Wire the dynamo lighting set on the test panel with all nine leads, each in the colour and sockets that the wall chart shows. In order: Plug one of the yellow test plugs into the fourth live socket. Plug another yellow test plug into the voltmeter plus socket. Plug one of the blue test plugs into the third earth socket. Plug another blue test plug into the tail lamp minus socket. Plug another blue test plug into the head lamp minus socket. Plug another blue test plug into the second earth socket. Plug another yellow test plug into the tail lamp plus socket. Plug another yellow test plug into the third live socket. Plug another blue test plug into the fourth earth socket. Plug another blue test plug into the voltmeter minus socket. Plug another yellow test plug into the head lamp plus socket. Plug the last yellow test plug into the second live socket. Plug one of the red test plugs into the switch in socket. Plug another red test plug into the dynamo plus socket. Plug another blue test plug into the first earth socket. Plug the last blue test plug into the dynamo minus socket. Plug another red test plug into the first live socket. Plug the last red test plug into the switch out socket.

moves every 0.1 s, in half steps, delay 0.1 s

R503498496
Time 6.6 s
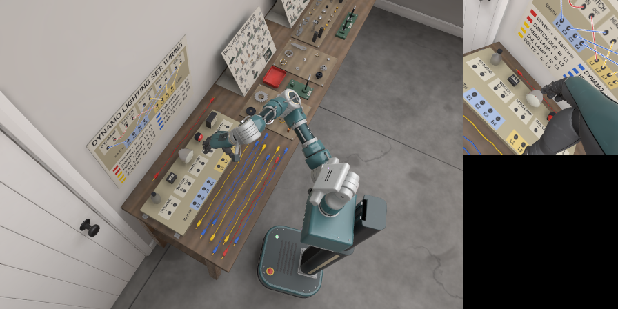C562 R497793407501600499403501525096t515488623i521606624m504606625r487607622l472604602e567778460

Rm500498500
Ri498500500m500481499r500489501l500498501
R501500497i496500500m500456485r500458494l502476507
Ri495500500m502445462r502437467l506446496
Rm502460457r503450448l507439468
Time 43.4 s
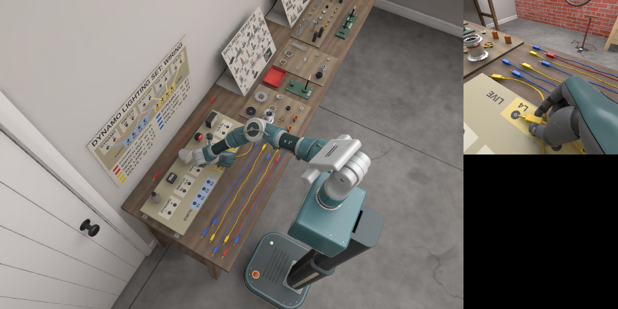C562 R507862444513581557598500478003t516532625i516557626m506544574r490540566l478539560e537773423

R501500497t500513496i501491496m500500498r500500498l500500498
Rt500515496i501491497m500500497r500500497l501500497
Rt501515496i502489496m500500497r500500497
Rt500513496m500500497r500500497l501501497
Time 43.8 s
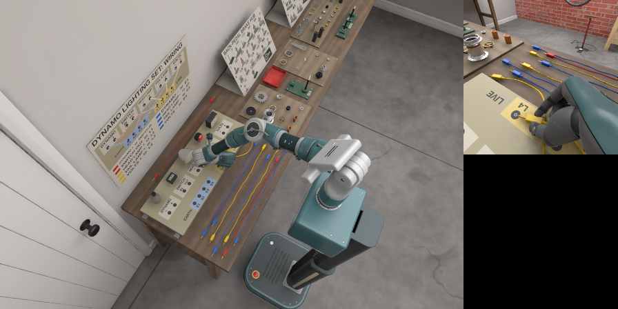C562 R507862444513581557598500478001t516534624i516557626m506544572r490540564l479539557e537773423

Rt500507498i501492497m500500497r500500497
Rm500500497r500500497l500500498
Rm500500497r500501497l500500498
Rm500500497l500501498
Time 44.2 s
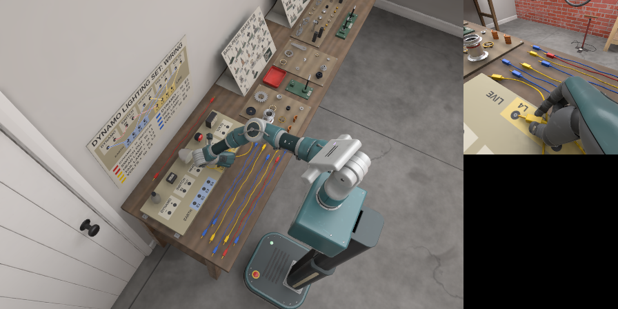C562 R508862444513581557598500478001t516534625i516557626m506544568r490540560l479540554e537773422

hold
R501496497498500501500
R502492495497502504500m500500499r499501499
R502484495492510511500
R503474494483520523500
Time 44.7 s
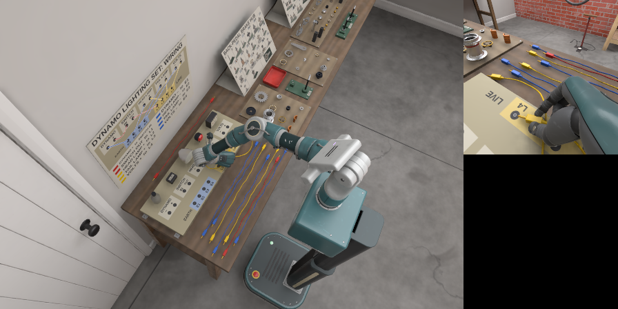C562 R507862443512582556597501477001t515534625i516557626m507544566r490541558l479541553e537773423

R504468495475528532500t501508498
R505464497470534540500
R507464501468536541500t501510497i502490497m500500499r500501499l500500499
R506462503467538544500t501511497i502489496m500501498l500501499
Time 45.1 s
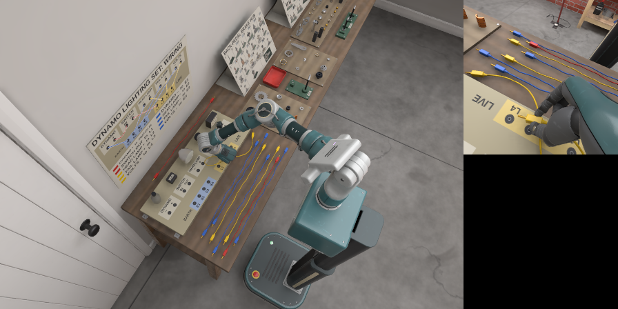C562 R507856442501592538588517456001t515534625i516557626m507544565r490542558l479541553e547764437

R509466509467538544500t501513496i502487495r500501498l500501499
R511468515467538544500t501514496i502486495
R513474520467536544500t502516495i503485494m500500499l500500499
R514478522465536545500
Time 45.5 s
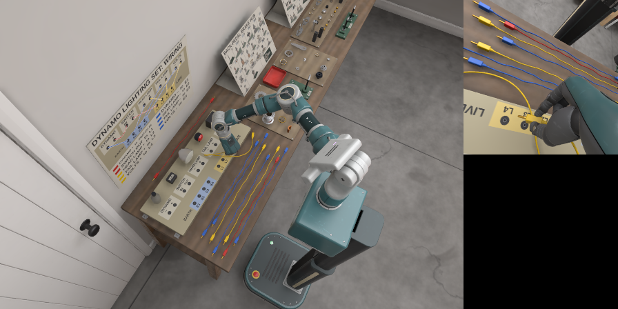C562 R508849444479596519565528429001t515534625i516556626m507545564r490543556l478542552e568759451

R516484525465536545500
R517486527467538544500
R517494527467538544500
R516502528467536544500
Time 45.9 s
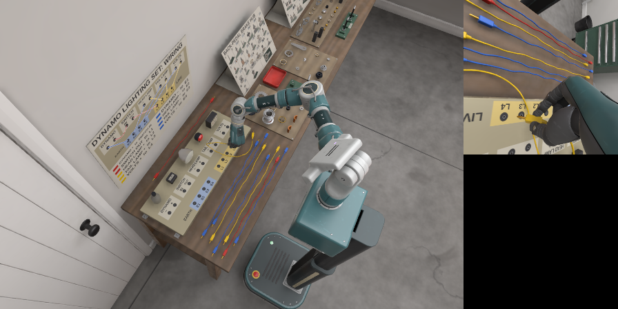C562 R510845450453588506535524409001t515535625i518556626m507545563r490543556l478542551e590760456

R514512524467536544500
R511524515467536544500
R510530506471534542500
R506528499473530538500
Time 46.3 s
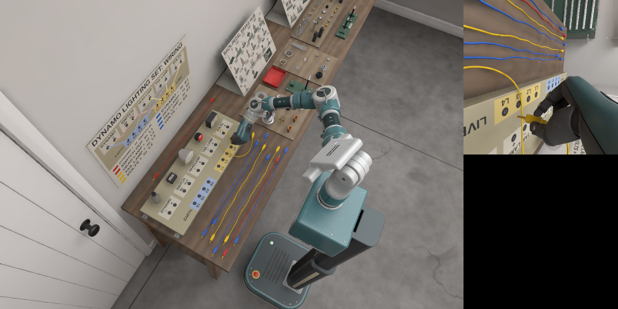C562 R511848454430571502504507400001t515535625i518556626m507545563r490543556l478542551e605766455

R504522495481524527500
R503514496488514516500t503513496i501488496
R500506496t502512496i500489496
R500502496t502507498i500493498
